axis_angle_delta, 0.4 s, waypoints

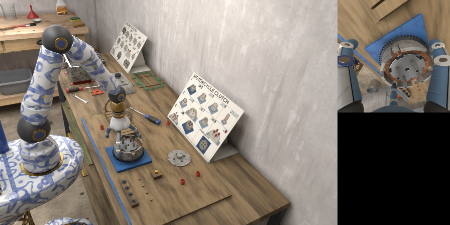R 400 -25 78, 2 -7 -100, 40 -91 7, 142, tips 0 -88 143, 76 44 144, -76 44 143. Base. Camera -36 -923 919, 51 66 -56, 82 -57 7

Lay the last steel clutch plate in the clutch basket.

position: 0.4 0.8 5.6; rotation: 0.61 0.79 0.01 0.3; thumb: 0.0 0.0 0.0; index: 0.1 0.0 0.0; middle: 0.0 0.0 0.0
base: 0.1 0.0 0.0
